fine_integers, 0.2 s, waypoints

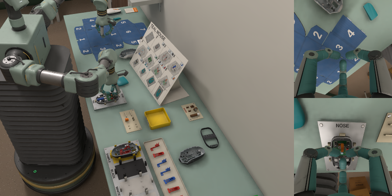R 452 -72 47, 1 -5 -100, -16 -99 5, 16, tips 0 -17 133, 14 8 132, -14 8 132. L 373 374 132, 0 -1 -100, -8 -100 1, 14, tips 0 15 132, 13 -8 132, -13 -7 133. Base. Camera 634 -1257 1175, 1 72 -70, 100 0 1
45187,-7211,4691,30809,-2513,294,1614,0,-1659,13301,1359,815,13242,-1374,775,13233,37284,37385,13198,31341,-1203,-17,1441,0,1539,13223,1336,-756,13215,-1295,-732,13258,0,0,0

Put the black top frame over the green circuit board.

45288,-9912,7974,30398,-5449,206,1604,0,-1697,13299,1375,813,13236,-1410,795,13256,37277,37396,13197,31343,-1204,-16,1450,0,1541,13225,1351,-754,13209,-1309,-733,13225,-1,9,0
